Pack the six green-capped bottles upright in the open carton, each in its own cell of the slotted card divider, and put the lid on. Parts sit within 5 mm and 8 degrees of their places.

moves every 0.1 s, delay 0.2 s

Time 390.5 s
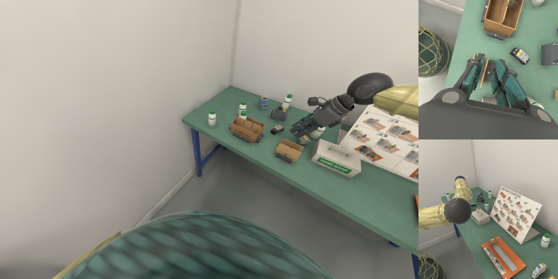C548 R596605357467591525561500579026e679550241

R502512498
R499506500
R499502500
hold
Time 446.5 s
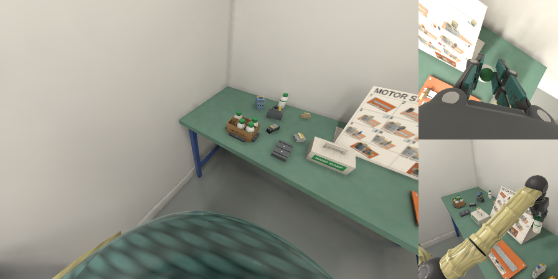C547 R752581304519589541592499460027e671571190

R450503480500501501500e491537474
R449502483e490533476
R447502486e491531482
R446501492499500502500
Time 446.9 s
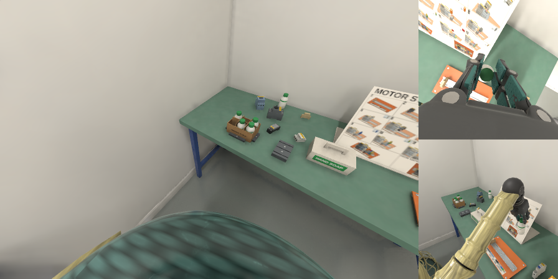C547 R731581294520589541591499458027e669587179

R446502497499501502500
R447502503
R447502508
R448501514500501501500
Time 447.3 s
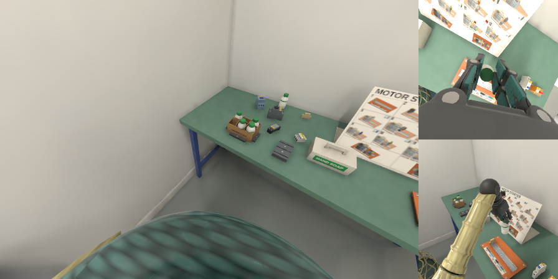C547 R709581289520589541590500457027e667596173

R450502518
R453502523
R455502526500501501500
R457503528
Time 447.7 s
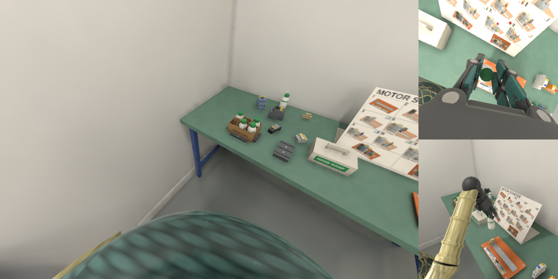C548 R688581294521589540590499456027e670595173

R459504529500501501500
R461503530
R462503530500501502500
R462504529
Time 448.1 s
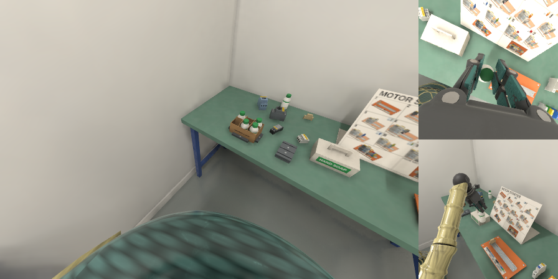C548 R671580305522589540589499454027e677584177

R460503530
R456500531500501500500
R454499531
R453500532
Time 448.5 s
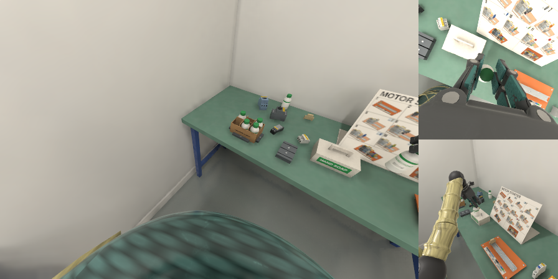C548 R654581318521590539588500453027e680569188

R454500532501501501500
R456500531e494462543
R458501530e491464547
R456501531500501500500e489463548
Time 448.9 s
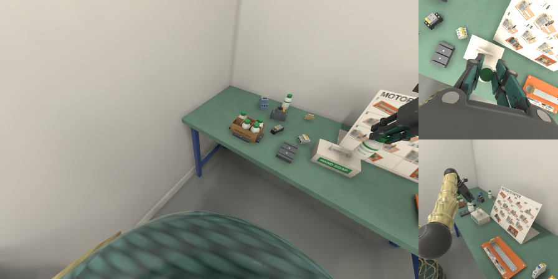C548 R635581331522590539587499451027e680549205

R454500532e486464550
R454499531
R456500531500501501500
R457500531
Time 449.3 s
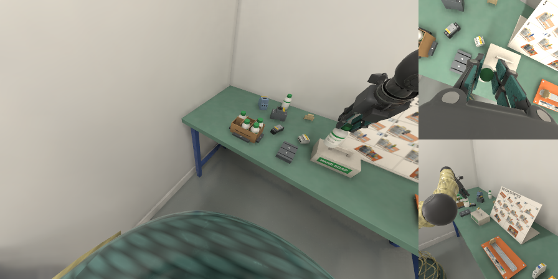C548 R616581344523589538587499450027e675533226

R455500531
R455500531501501500500e474478549
R456500531e473482549
R456500532
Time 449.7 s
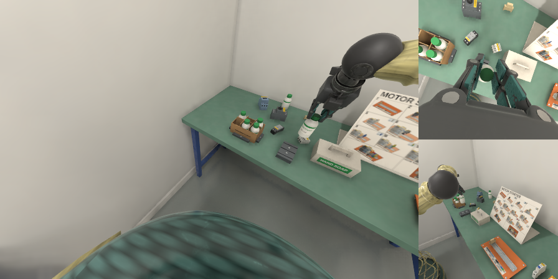C548 R597581358523590538586500449027e665519248

R456499531500501501500
R456500530
R456500531501501500500
R457499531e464492542
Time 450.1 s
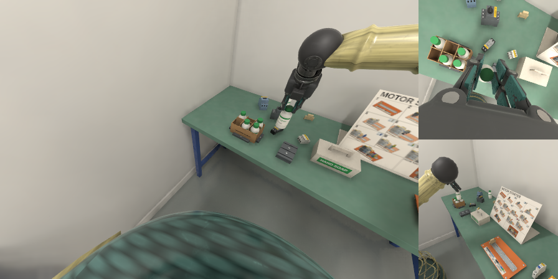C548 R578581371523590537585500447027e651511269

R456499531e464496540
R457501531500500500500e463497539
R457503530
R460509528501501500500
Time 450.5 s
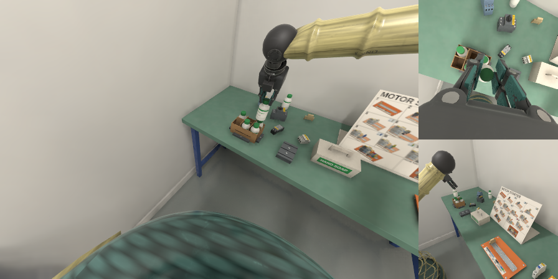C548 R558581385524590537584500446027e635507287

R466517524
R479524515
R492526506
R499520501
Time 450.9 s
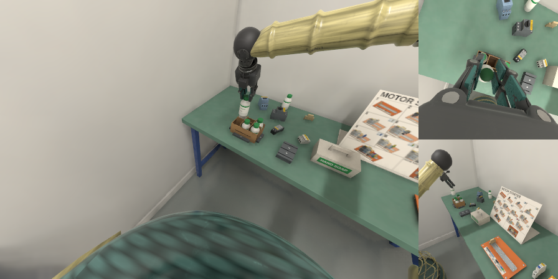C548 R541586397525590537583499445027e619507303

R500512500
hold
R500501499
hold
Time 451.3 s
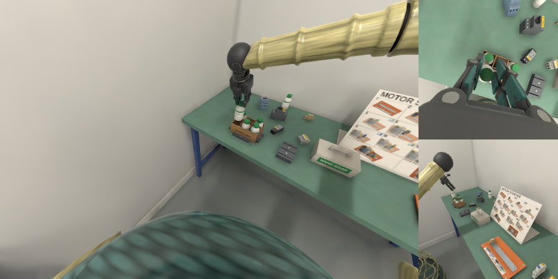C548 R539594399525589538584500445027e617510307

hold
hold
hold
hold
R501499500
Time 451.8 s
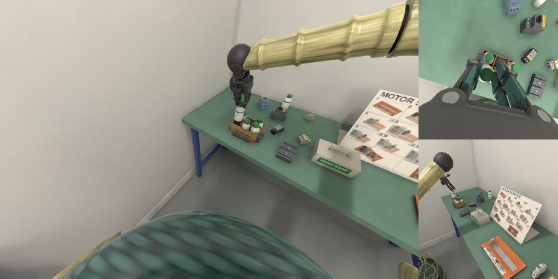C548 R539595398524589537584500445027e617510307

R502498500
R503498500
hold
R500499500
hold
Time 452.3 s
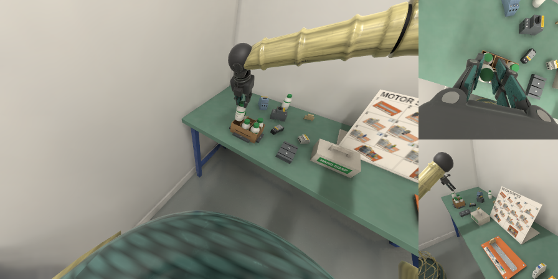C548 R540594399524589537584500445027e618510307

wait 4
R498500499
R497502500
R497503500
R499504500
R500506500
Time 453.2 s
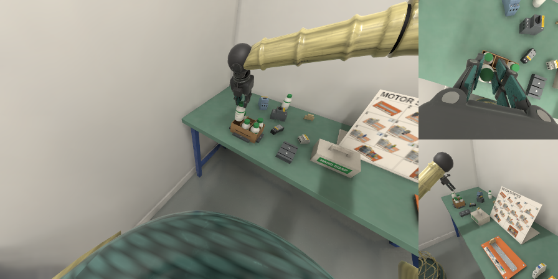C548 R539595399524589538584500445027e617510307

R500509500
R500513500
R500515499
R500517499
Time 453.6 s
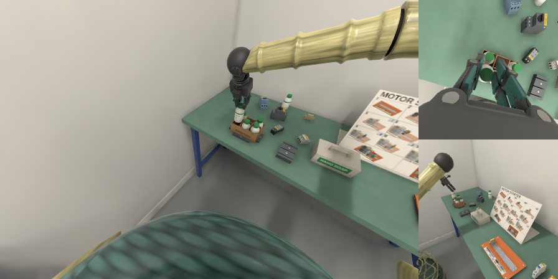C548 R539597399525589538584500445027e617511308

R500517500
R500518500e502511506
R499518500
R499519500
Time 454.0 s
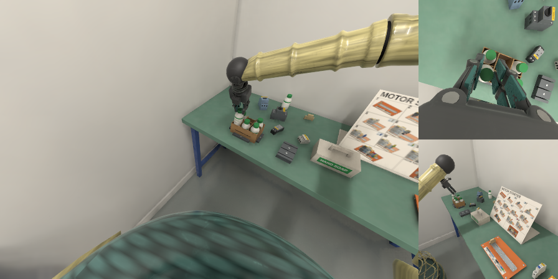C548 R539605399525589538584500445027e617514310

R499517499
R499513499
R500508500
R500504500
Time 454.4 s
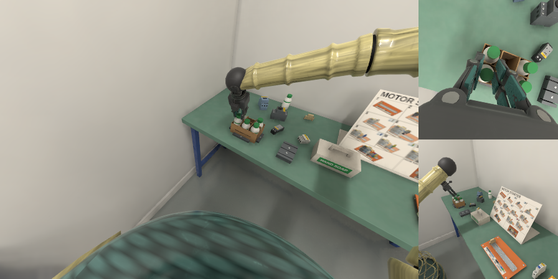C548 R539613399525589537584500445027e617518313

hold
hold
R500500500500500500510
R500500500500500500508
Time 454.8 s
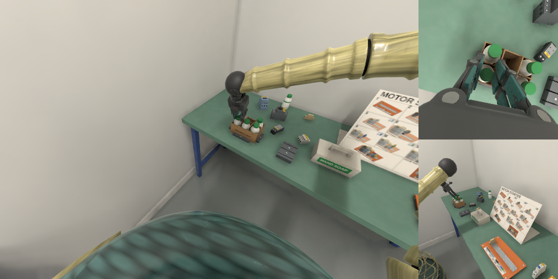C548 R539616399525589538584500445027e617519314

hold
hold
R500495500
R500485500
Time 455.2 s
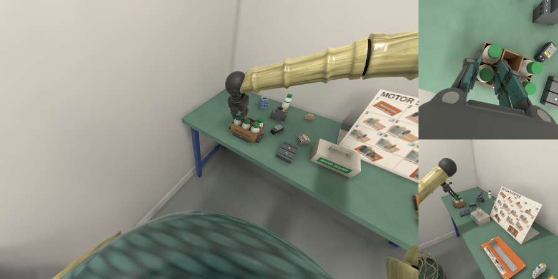C548 R539616399525589538584500445035e617519314

R507478504
R519476512
R531481520500500501511
R539488525
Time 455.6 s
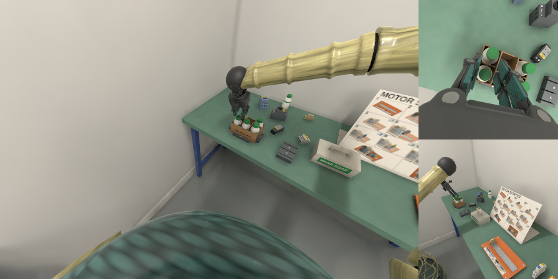C548 R540610399525589538584500445035e618517312

R543495527500499500500
R544498528
R545500528
R544501528
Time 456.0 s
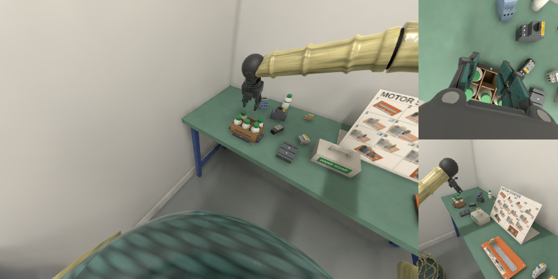C548 R554604408524590538584501446046e625519307

R544500528
R544499528
R544500528501499499500e510516501
R544501528
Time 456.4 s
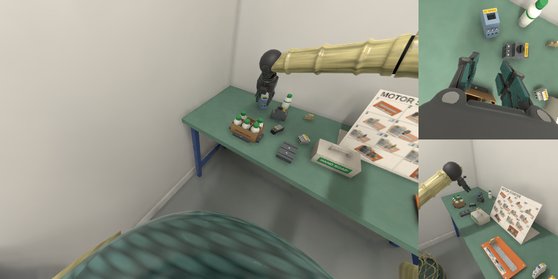C548 R573604421524590537584500446046e631524306

R544500528
R544499528
R544499528
R544500528
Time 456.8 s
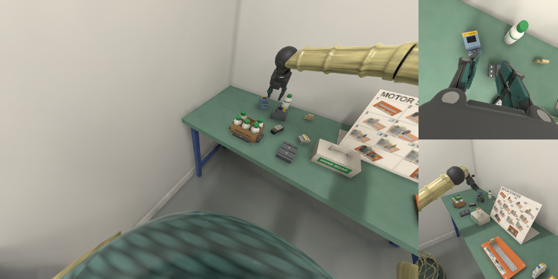C548 R596604435524590538585500447046e634531307

R543500529
R543502528
R538505525
R529509519501499499500
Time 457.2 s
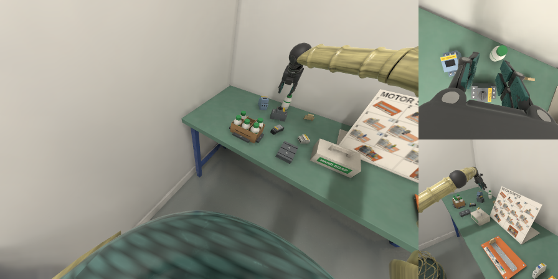C548 R615604448524590538585500447046e634538311

R517510512
R506509505
R500507501
hold
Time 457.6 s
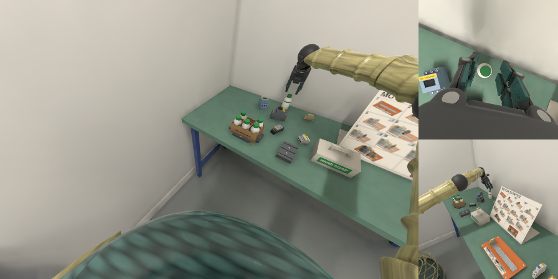C548 R629608456523589538585500448046e631545315

hold
hold
hold
hold
R499507501
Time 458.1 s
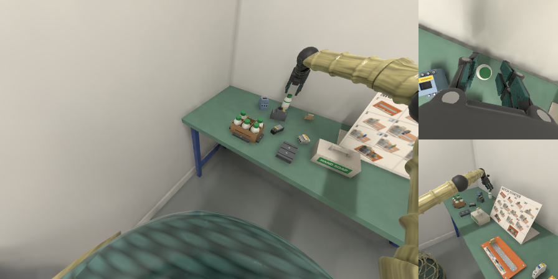C548 R629610456524589538585500448046e632546316

R499514502
R500515502
R500510501
R499505500
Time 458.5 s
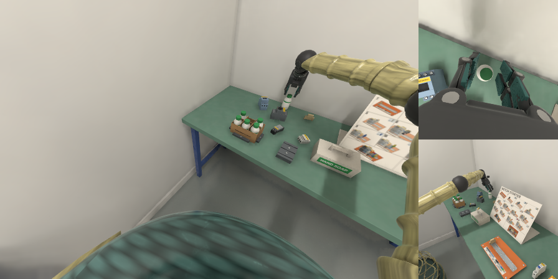C548 R629614457524589538585500447046e631548316

hold
hold
R499499500500500500476
hold
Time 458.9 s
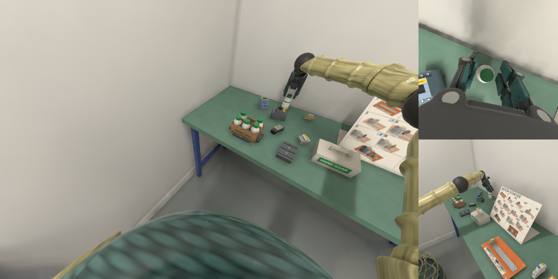C548 R629616457524589539585500447046e631549317

hold
hold
R500498499
R500490499500500500494
R500478500
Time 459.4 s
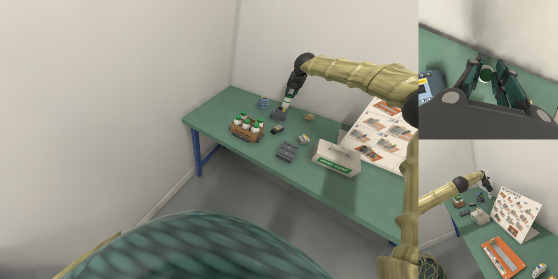C548 R629616457524589538585500447027e631549317

R499462500500497500500
R498452500500493500500
R496449497500488500500
R492453494500483500500
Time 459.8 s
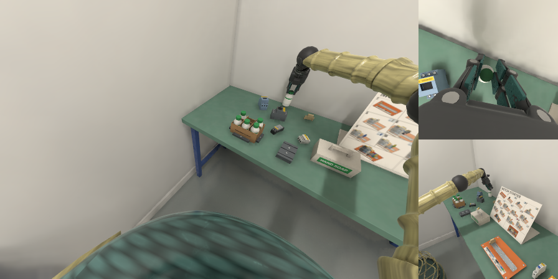C548 R629607457523589539586500449027e631545316

R483460488500481501500
R474468482500481501500
R468478476500482500500
R464488473500482500500
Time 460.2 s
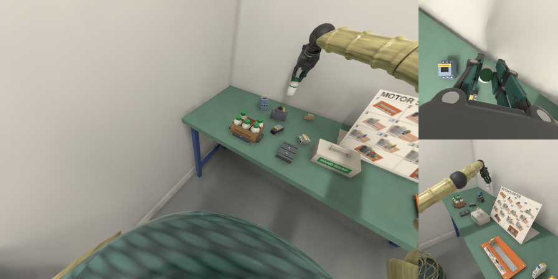C548 R625587454513589543596500470027e634538310

R462496472500481501500
R461500472499481501500
R460501472499481501500
R460500471499481500500
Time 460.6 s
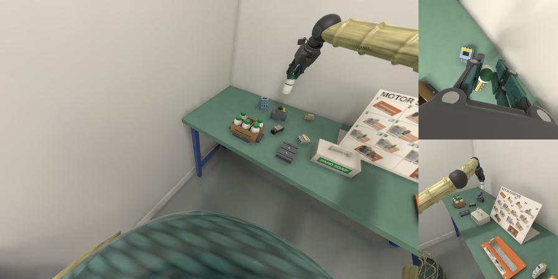C548 R610581443501589546600500498027e642534301

R461500471500481500500
R461500472500481501500
R461501471499481501500
R461501471499481501500e507508496
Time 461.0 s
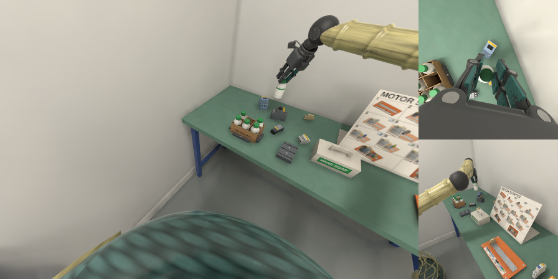C548 R593580430489589544596499526027e648534295

R461500471499481500500e506508497
R461501472499481500500
R461502471499481501500
R461504471499481501500
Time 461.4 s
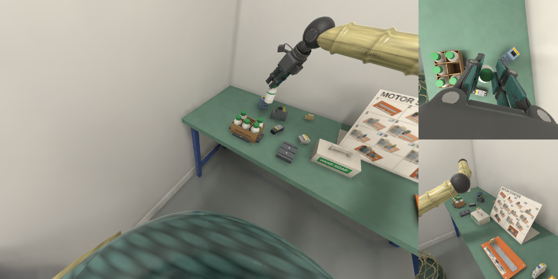C548 R576580418476589539585499553027e651537292

R462510472500483500500
R465517475500487500500
R477524484499492501500
R490527492
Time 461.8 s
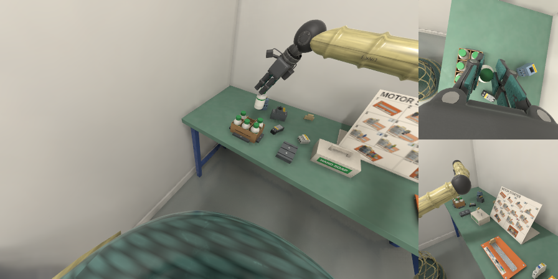C548 R560582405467589531567499574027e652539292

R497523498
R499514500500500500500
R499506499
hold
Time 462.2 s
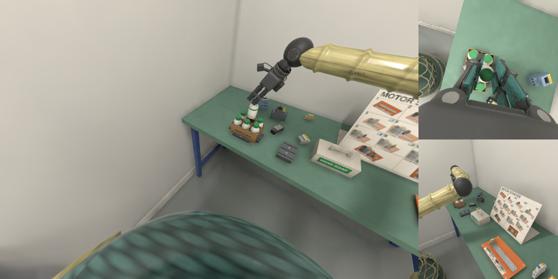C548 R553592400464589528562500578027e653543293

hold
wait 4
R501501501
R502503501
R501506500
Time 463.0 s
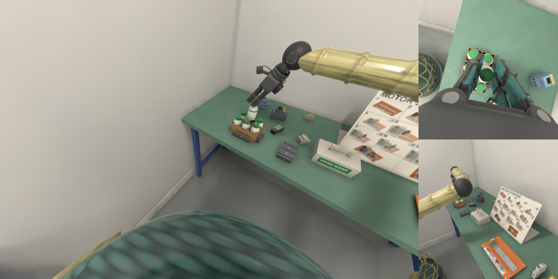C548 R553594400464589528562500578027e653544293

R500509500
R499512500
R499515500
R500517500
